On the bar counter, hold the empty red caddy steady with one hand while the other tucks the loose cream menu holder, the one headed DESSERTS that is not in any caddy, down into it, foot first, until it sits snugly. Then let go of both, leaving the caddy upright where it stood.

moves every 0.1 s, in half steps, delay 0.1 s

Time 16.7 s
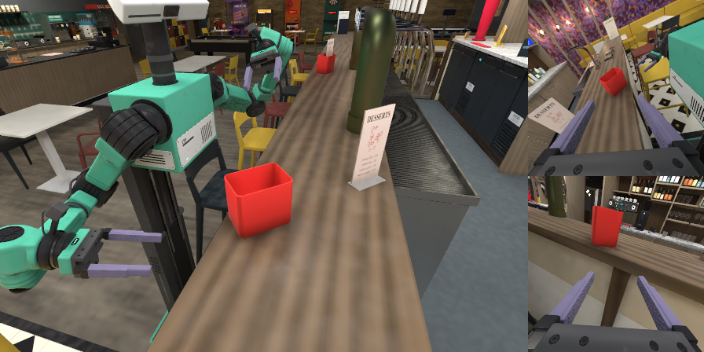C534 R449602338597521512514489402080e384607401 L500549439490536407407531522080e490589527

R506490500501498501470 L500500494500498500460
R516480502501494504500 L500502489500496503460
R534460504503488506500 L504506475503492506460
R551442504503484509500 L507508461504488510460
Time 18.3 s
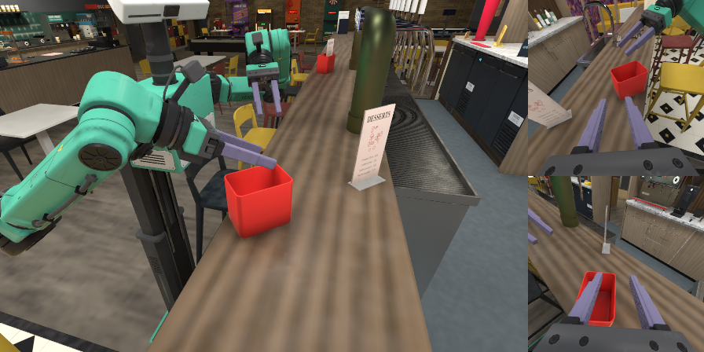C534 R506557354579552532540495409050e400574333 L506558402512555417401505488034e510569509

R594462562494498511500 L506514448513482507500
R592466565495498513500 L503514448513482507500
R591468568497498511500 L503514448511482506500
R591470570497496511500 L503514448513482505500
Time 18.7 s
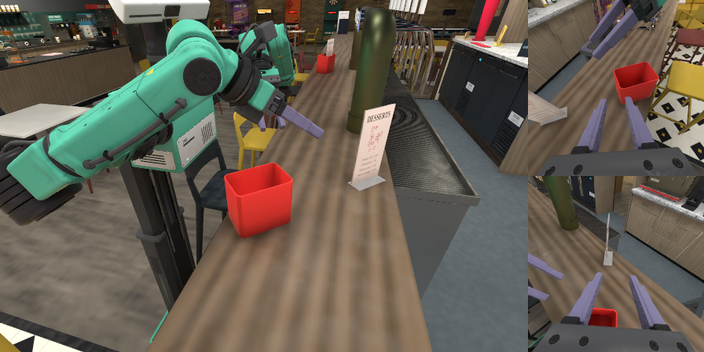C534 R526550367572561532543496410050e421552326 L507562390519564425403501476034e515562494

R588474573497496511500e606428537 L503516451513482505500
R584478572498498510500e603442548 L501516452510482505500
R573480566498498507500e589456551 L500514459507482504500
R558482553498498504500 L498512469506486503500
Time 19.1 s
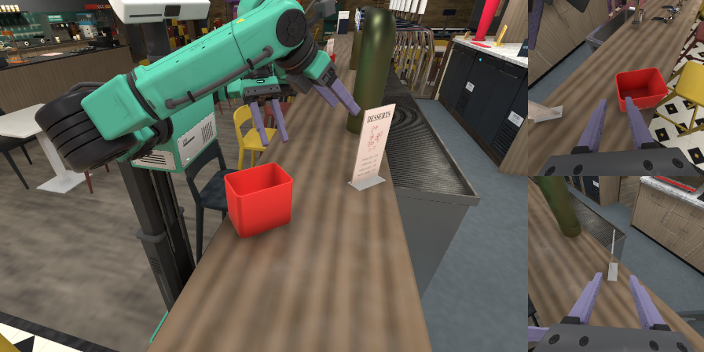C534 R545546381565569533546499411050e444536334 L508566378526571434407500463034e515556480

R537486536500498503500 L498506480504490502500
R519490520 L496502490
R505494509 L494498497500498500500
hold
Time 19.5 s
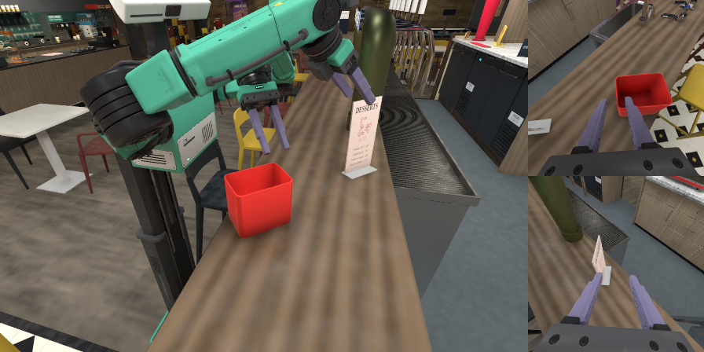C534 R553544388562570534548500412050e454531341 L509567374529573438409500457034e514553473

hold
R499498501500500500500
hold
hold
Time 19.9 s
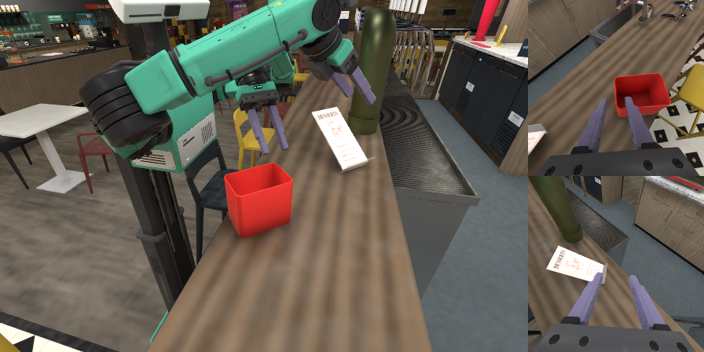C534 R553544388563570534547500412050e454531341 L508567374529573438410500457034e514553472

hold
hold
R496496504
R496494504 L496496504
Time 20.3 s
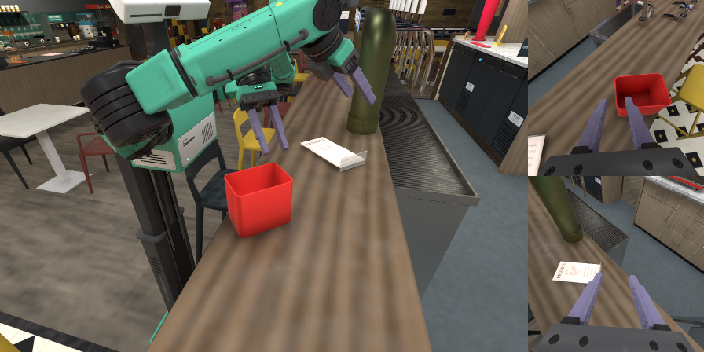C534 R553544388563570534547500412050e454531341 L508567374529573438410500457034e514553472

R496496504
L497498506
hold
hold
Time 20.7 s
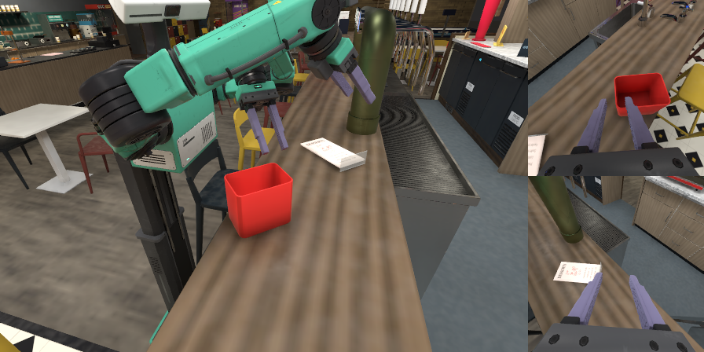C534 R552543388563570534547500412050e454531341 L508567374529573438410500457034e514553473

R497508506497502503490 L497496508
R494520508496502504500 L492494515
R494542520494500505500 L488488531
R494562528496500507500 L483482546
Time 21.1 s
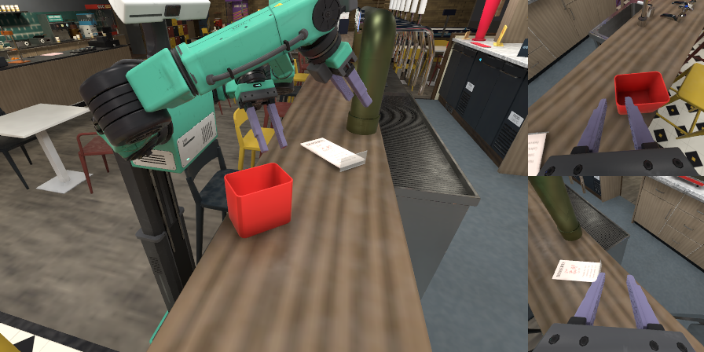C534 R552548389561573532547499412040e455531342 L507566377529573438410500457034e514552475

R495576541499498501500 L480480560
R493584548500498494500 L478478564
R486584549500500492500 L477478566
R476582545499502493500 L476478562
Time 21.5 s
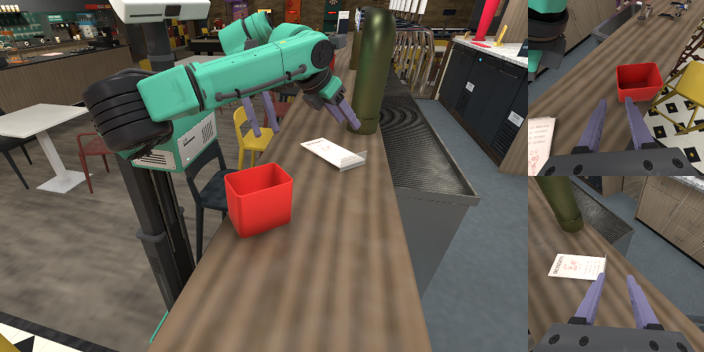C534 R551564397562572531547498412040e454533340 L504562388529572438410500457034e515552481

R471570536496504498500 L477480555
R471556527 L482484545
R478536518497500503500 L489490532
R487522510497500503500 L494494517
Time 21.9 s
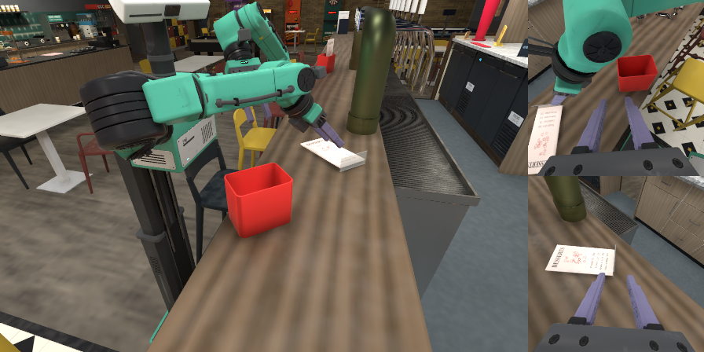C534 R546578404563572529545495411040e454533340 L500559399529572438410500457034e515551488

L497498506
R496502501
L497498500
hold
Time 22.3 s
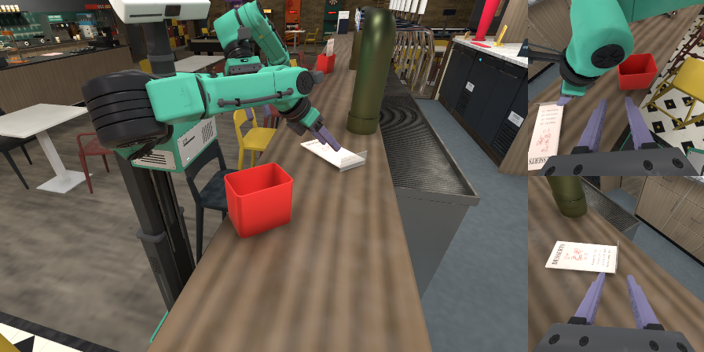C534 R545580405563573528545495411040e454532340 L500558400529573438410500457034e515551490

hold
hold
R504504504
R511512506
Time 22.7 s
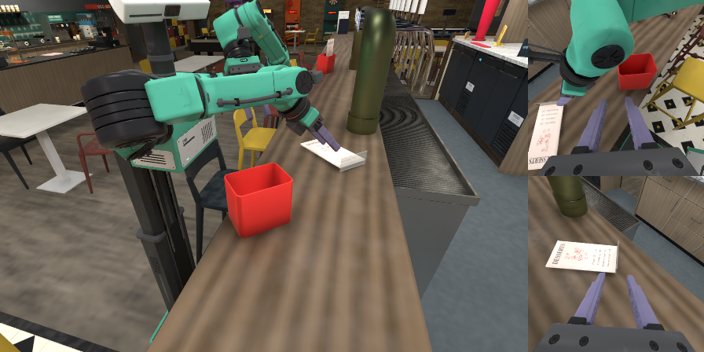C534 R545580405563573528545495411040e454532340 L499558400529573438410500457034e515551490

R524528511
R534540515501500501500
R538546519
R538546519
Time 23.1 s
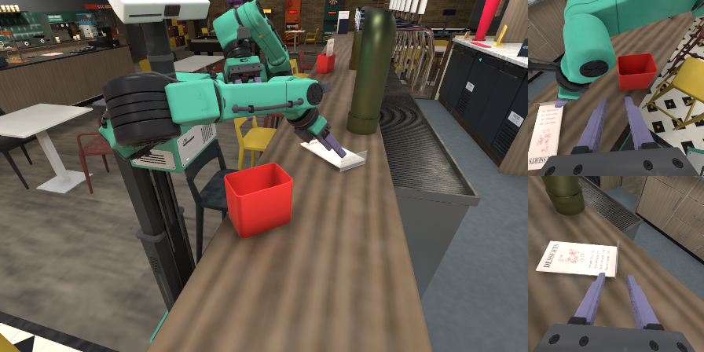C534 R551587407562573528546496411040e459533343 L500558400529573438410500457034e515551490

R533540518499500499500e538518522
R525532515e535538511
R515520510e524538502
R507512504e516530499
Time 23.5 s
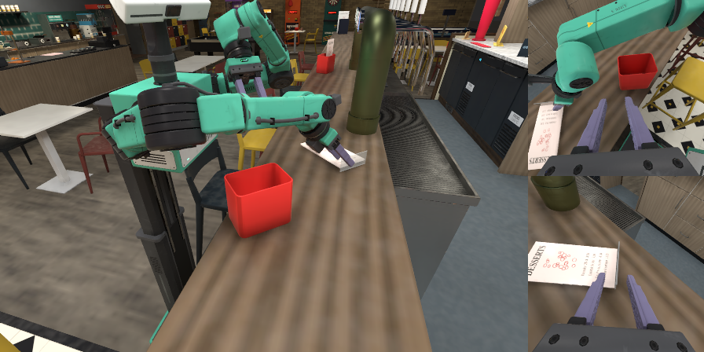C534 R558595411562574528546495411040e467538347 L500558400529573438410500457034e515551490

hold
hold
hold
hold
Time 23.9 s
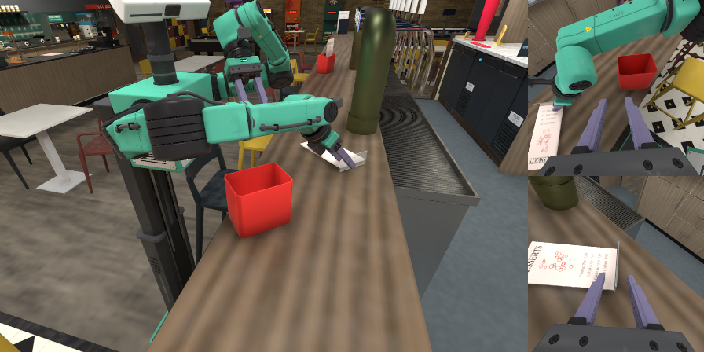C534 R559596411562573528546495411040e468542346 L499558400529573438410500457034e515551490

R499498501500500500460
hold
hold
hold
hold
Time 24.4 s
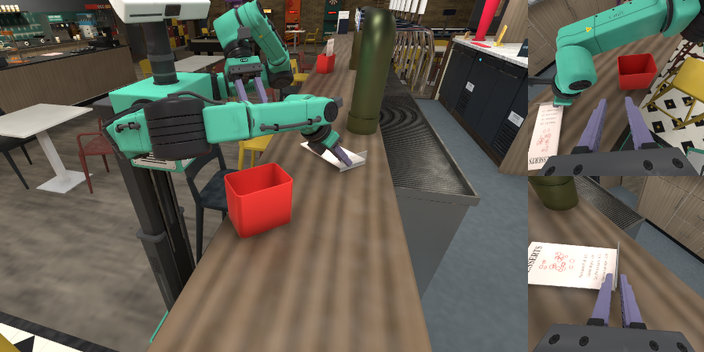C534 R559596411562573528546495411002e469542346 L500558400529573438410500457034e515551490

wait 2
R494492500500498500500
R492484497499496501500e493492498
R482468487496492501500e483480494
R474454475493486501500e471474486
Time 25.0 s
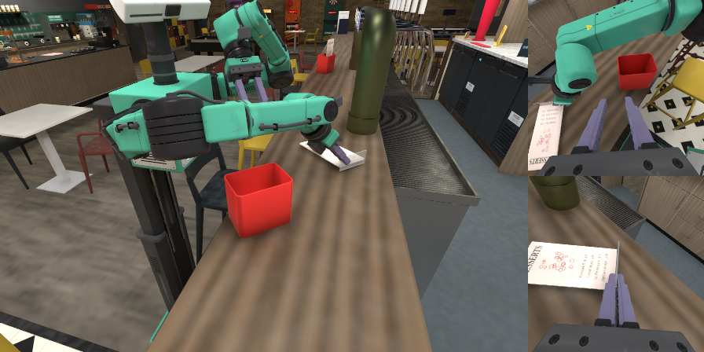C534 R558594410561574528548494412002e467539346 L500558400529573438410500457034e515551490

R461442462491480503500e461476479
R453436453489476505500e457484475
R451434448486474505500
R451436445484472507500
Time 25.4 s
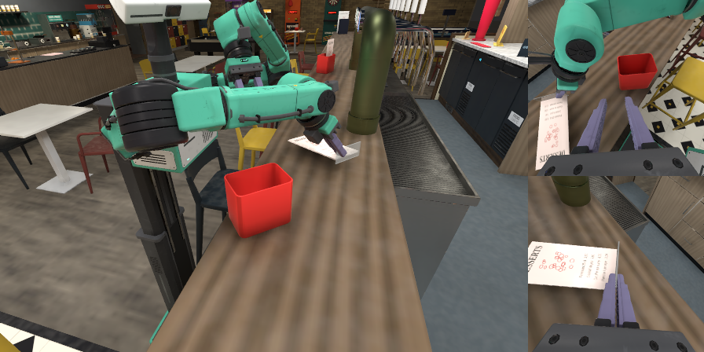C534 R552584403556577531559490420002e459536342 L500558400529573438410500457034e515551490

R449438443484472507500
R449440443483472508500
R451442442481474507500
R451444439481474507500
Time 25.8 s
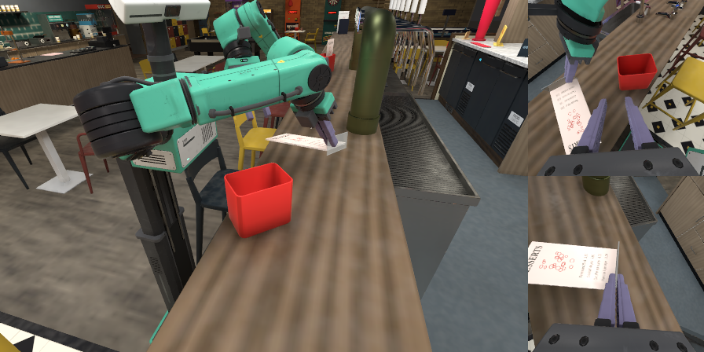C534 R541571391545583532575484435002e451535338 L500558400529573438410500457034e515551490

R451446436481474509500
R451446434480474511500
R452450432479474509500e496490504
R454452431477476508500
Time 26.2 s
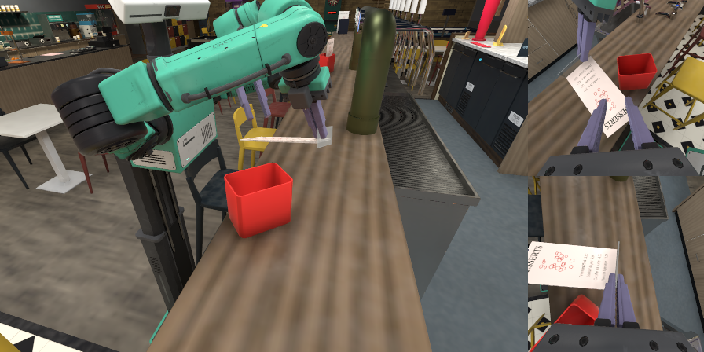C534 R531560377534590528587481454002e447532337 L499558400529573438410500457034e515551490

R455456429477476511500
R455456427476476512500
R457462425474478511500
R460466422473480509500
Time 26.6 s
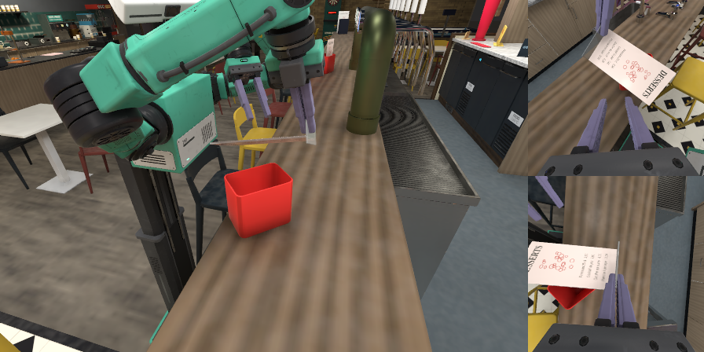C534 R522550362523595519595482474002e446529339 L500558400529573438410500457034e515551490

R464472421471480511500
R468478420470482512500
R474486417467484512500
R480494417464486512500
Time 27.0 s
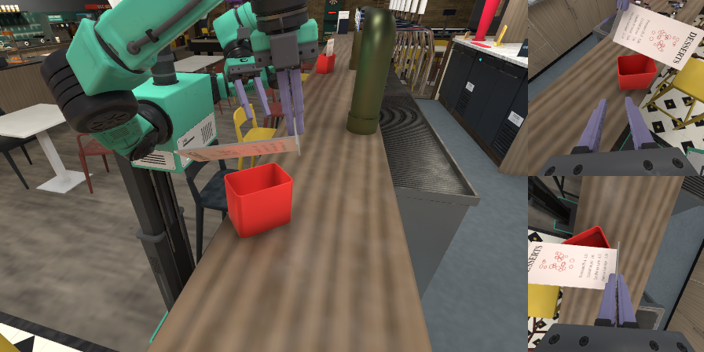C534 R514544345515599503599485492002e445525341 L499558400529573438410500457034e515551490

R488506420464488512500
R495518425463492510500
R505530429462496509500
R512542434462498509500
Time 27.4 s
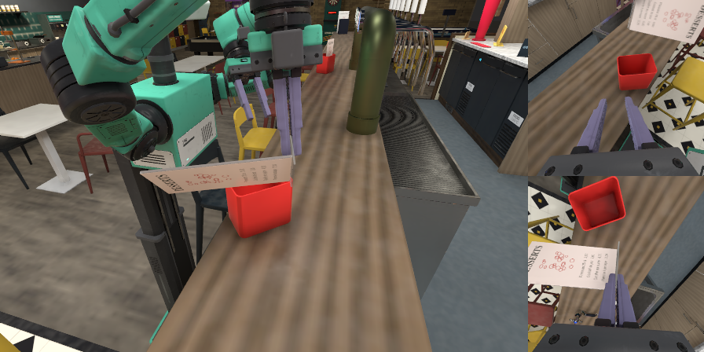C534 R512546328508598480600493505002e444523342 L500558400529573438410500457034e515551490

R523552443463502507500
R528560451463506505500
R534566463465508503500
R536570471466510502500e538520502
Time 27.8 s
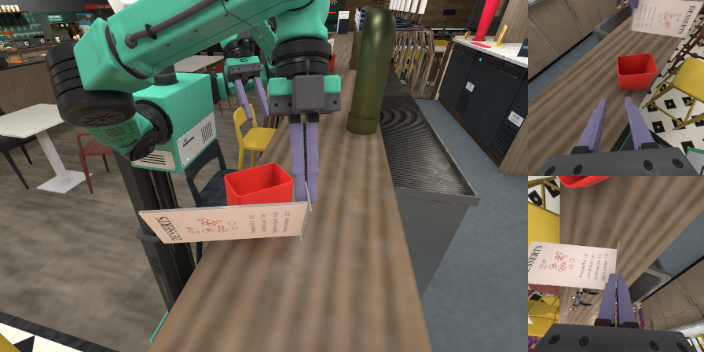C534 R516557315502589455600500505002e445524342 L499558400529573438410500457034e515551490

R537568478469510502500e545524504
R534566484472510499500
R530560491476510498500
R526552495482508498500
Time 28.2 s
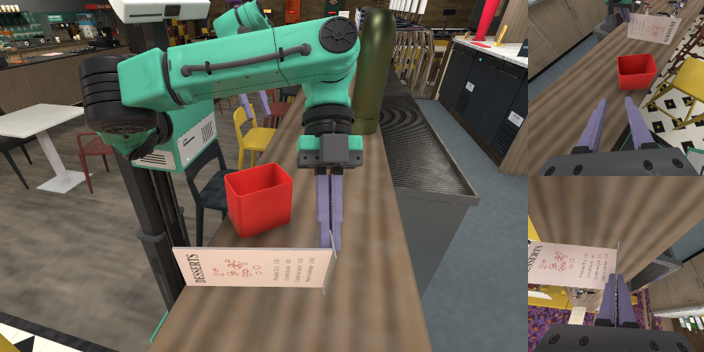C534 R525574309496575434600501496002e455529343 L500558400529573438410500457034e515551490

R518540499486506500500
R513532502490506498500
R506520503
R500510503
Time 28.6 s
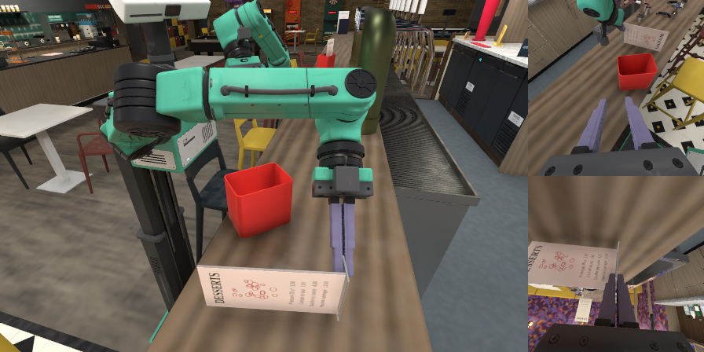C534 R529582308494569428600500491002e461531346 L500558400529573438410500457034e515551490

R497502503499500501500
hold
hold
hold
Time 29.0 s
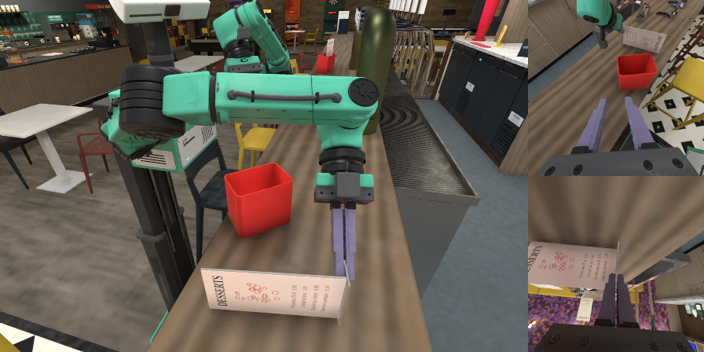C534 R529583308493568427600500491002e462532346 L500558400529573438410500457034e515551490

R499498501500500500538
hold
hold
hold
hold
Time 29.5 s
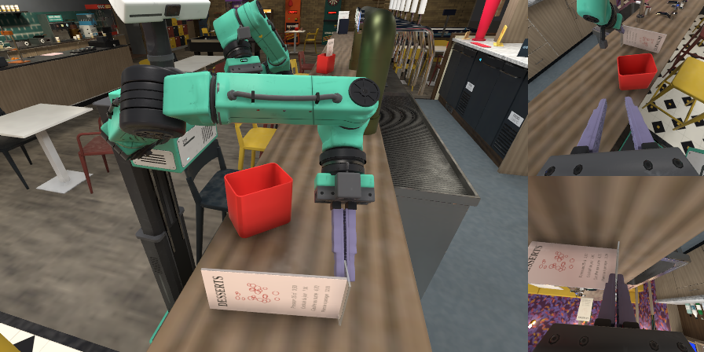C534 R529583308493568427600500491014e462532346 L500558400529573438410500457034e515551490

hold
hold
hold
R497498503
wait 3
R496494507
R497488514 L499500501
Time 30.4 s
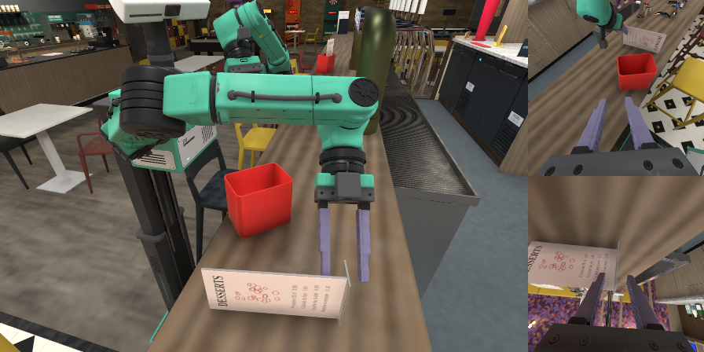C534 R529583308493568427600500491040e462532346 L500558400529573438410500457034e515551490

R491476528504502496500 L500500497
R478464543513504488500 L502502490
R461464543522508479500 L502504487
R444472528532514473500 L500506483
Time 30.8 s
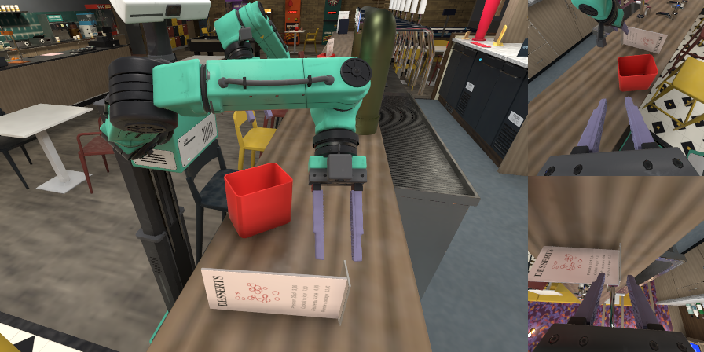C534 R527578315496573432599495489040e459529346 L500559398529573438409500457034e515551489

R437480512538520467500e421518448 L503506480
R439488500539522466500 L503506477
R446492493536524466500 L505506479
R452492493536524466500 L508506482
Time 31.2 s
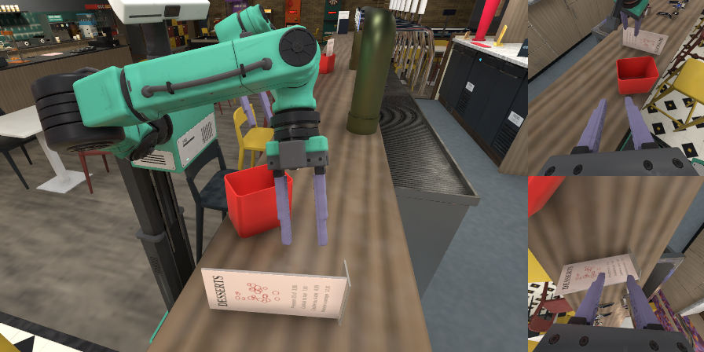C534 R515575317508587452593476472040e441531336 L501560394529573438410500457034e515551486

R455490493535526467500 L508506485
R456488495535526467500 L508506485
R458490493533526468500 L505506485
R459490492533528468500 L503506483
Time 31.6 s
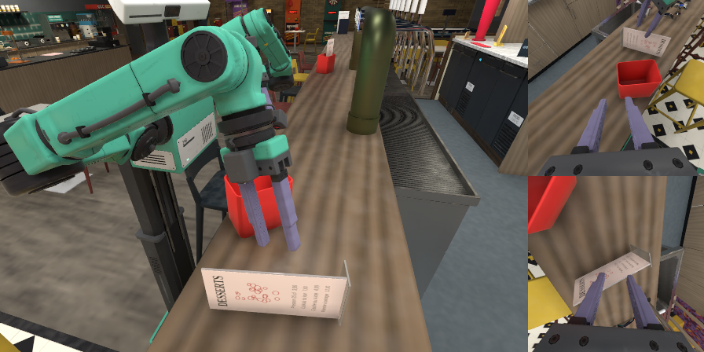C534 R506573315525593473577464448040e425542329 L503562390529573438410500457034e515552483

R461492490533528468500 L505506482
R462492492532528467500 L506506483
R463494493532530467500 L506506483
R463496493533530468500 L506506483
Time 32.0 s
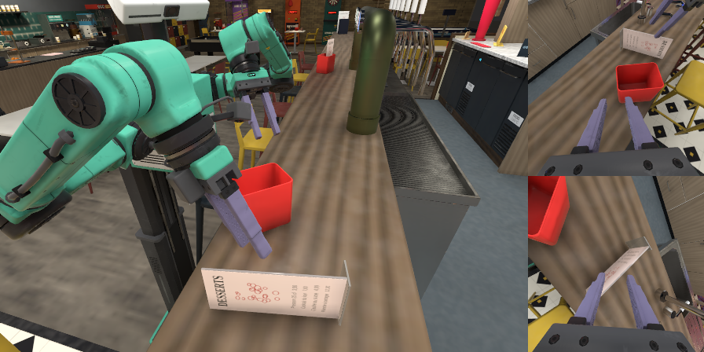C534 R498571312544589488555462425040e415558327 L504564385529573438410500457034e515552480

R462498495532528470500e473580515 L506506483
R460502496531530468500e474580522 L505504485
R458506496531530468500 L505504485
R456510497531530468500 L505506485
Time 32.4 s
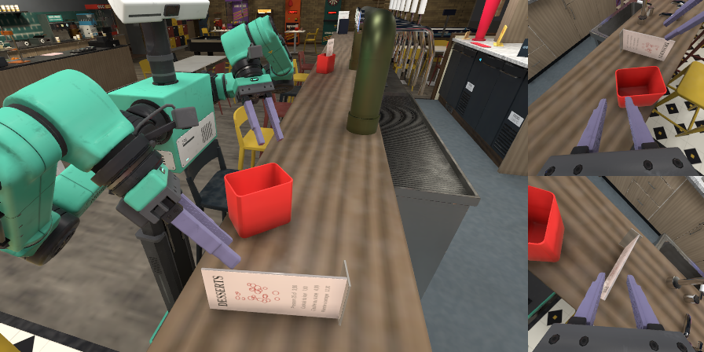C534 R490572310563578496528472408040e409577330 L506565381529573438410500457034e515552478

R453516500531530468500 L506506483
R449524501529528467500 L506506483500498500500
R449528501525526471500e470574567 L505504485
R453530503522522477500e467558567 L503502489
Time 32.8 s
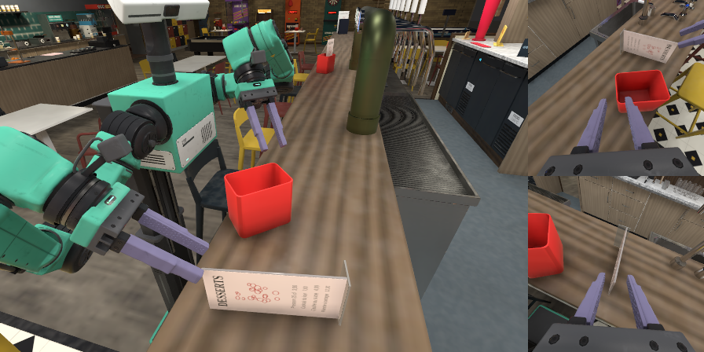C534 R478577310581559494500491400040e403600344 L508567376529573439410500457034e514552474

R462526506516516482500 L502502493
R476518506509508489500
R487508504504504496500 L500500500
hold
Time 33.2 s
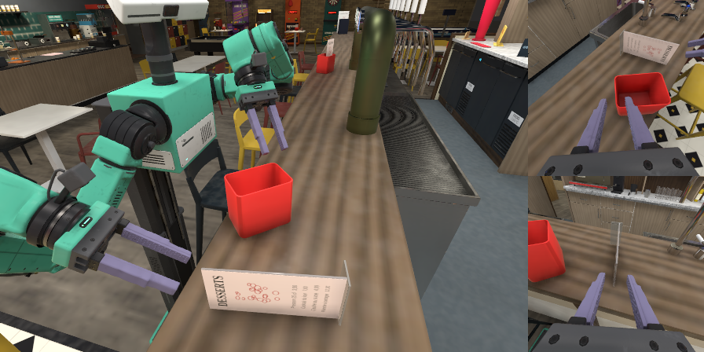C534 R473581310585551492491500400040e401607353 L508567375530573439410500457034e514553473

hold
hold
hold
R504504504 L499502501
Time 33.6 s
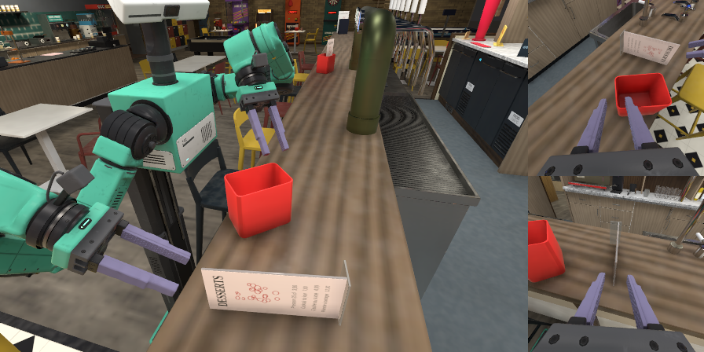C534 R473581310585552492491500400040e401607353 L508567374530573439410500457034e514553473

R515510505 L503508497
R532518502 L506518489500502500500
R547526500 L508526482
R554532499 L510530479
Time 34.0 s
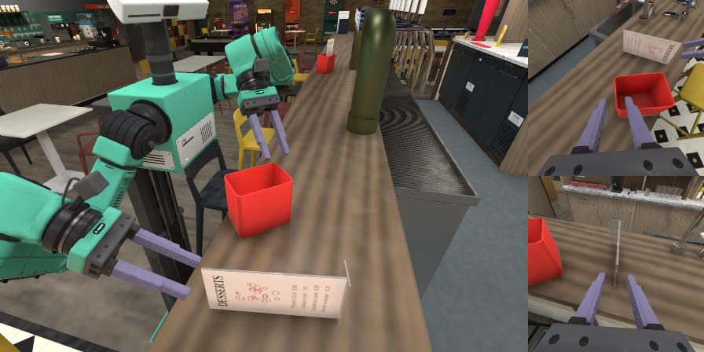C534 R479585310585552492491500400040e402608354 L509571371529573438410500457034e514554471

R554532499 L512530478
R547528500 L509526480
R537522501499500499500 L506520486
R524512502 L502512493
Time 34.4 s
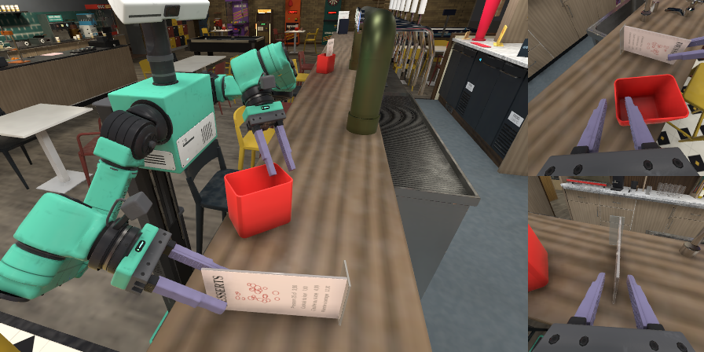C534 R489591309585552492491500400040e404609354 L512577367529573438409500457034e514557469

R511506503 L500506497
R503502503
hold
hold
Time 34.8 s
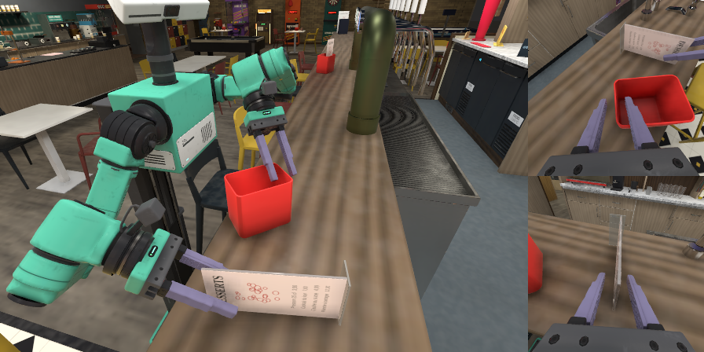C534 R492593309585551492491500400040e405610354 L512578366529573438410500457034e514558468

R500496503500500500460 L497498503500500500466
hold
R497498503
hold
hold
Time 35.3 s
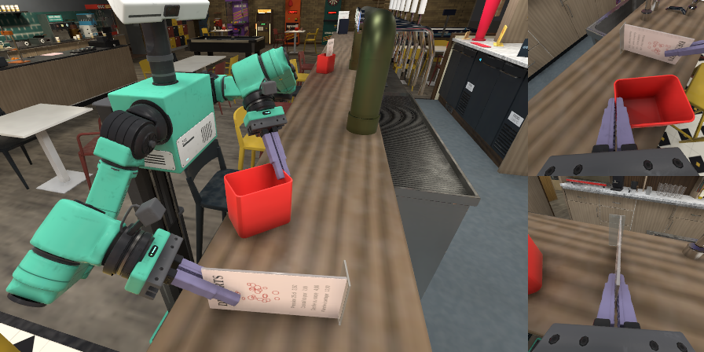C534 R492593309585551492491500400004e405610354 L512578366529573438410500457002e514557468

hold
R498494504
R498486504
R500468503506504500500
R504448504513510502500
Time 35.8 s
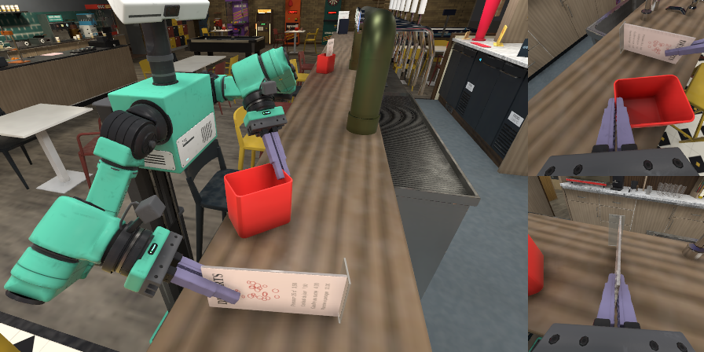C534 R492591309585552492491501400003e405609353 L512578366529573438409500457002e514558468

R507434507520518503500
R510428510528524504500
R511428512534530504500
R510434513537532504500
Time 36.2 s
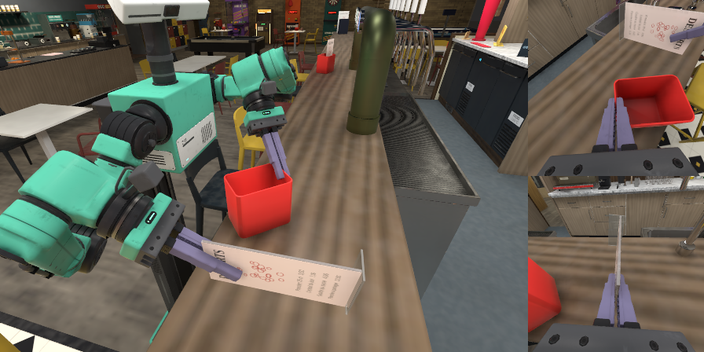C534 R494578310582556489476517404003e407602344 L512578366529573438410500457002e514558468

R509438516537532504500
R508442517538532502500
R507448519538532502500
R506450521537532504500
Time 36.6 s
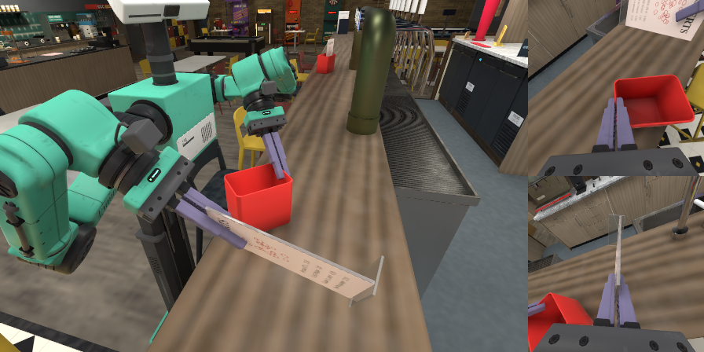C534 R496565313576563487451543424003e411585332 L512578366529573438410500457002e514557468

R505452523537532504500
R505456523538532502500
R505458523538534502500
R504458524537534504500
